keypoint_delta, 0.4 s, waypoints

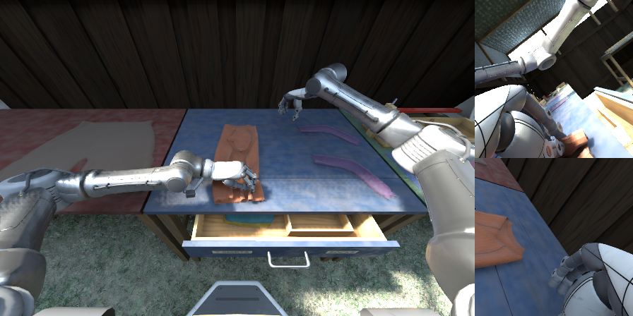R 237 389 667, -3 100 4, -57 -6 82, 49, tips 13 18 134, 25 83 135, 6 84 135, -11 84 131. L 42 469 317, 59 81 0, -81 59 0, 0, tips 18 -49 132, 27 -61 137, 6 -58 135, -11 -52 131. Base. Head 0 45. Camera 1302, 0 71 70, 100 0 0

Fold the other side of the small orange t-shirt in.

R500500500503500496498500504t500500500r500500500 L496495500485511500517488500t497519502i498491498m501488500r500484500 B500500500 E499500
